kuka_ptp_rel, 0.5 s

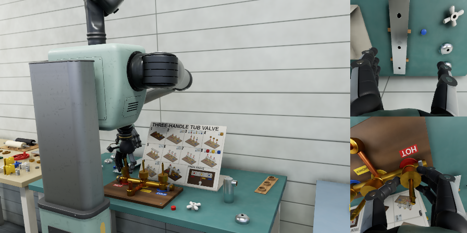R joints 85 -10 -113 102 -68 -11 127, 316 111 83, 1 3 -100, 28 96 4, 43, tips 0 -27 145, 23 26 146, 0 34 147, -23 21 145. L joints 89 45 -105 95 -74 -3 46, 538 269 135, 1 0 -100, 8 100 0, 126, tips 0 76 145, 23 -73 146, 0 -74 147, -23 -75 147. Torso joints 823. Base. Camera -732 -697 545, 88 45 -17, 45 -89 -4

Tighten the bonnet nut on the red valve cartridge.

R: PTP_REL {A1 5.65, A2 -2.51, A3 -5.08, A4 -1.30, A5 7.54, A6 7.21, A7 -54.48}
R: GRIP(59.9)
R: SET_thumb({thumb_x 0.0, thumb_y -8.7, thumb_z 0.0})
R: SET_index({index_x 0.0, index_y 11.9, index_z 0.9})
R: SET_middle({middle_x 0.0, middle_y 5.1, middle_z -0.9})
R: SET_ring({ring_x 0.0, ring_y 11.9, ring_z 1.1})
L: PTP_REL {A1 -0.16, A2 -0.03, A3 0.13, A4 -0.14, A5 -0.03, A6 -0.06, A7 -0.10}
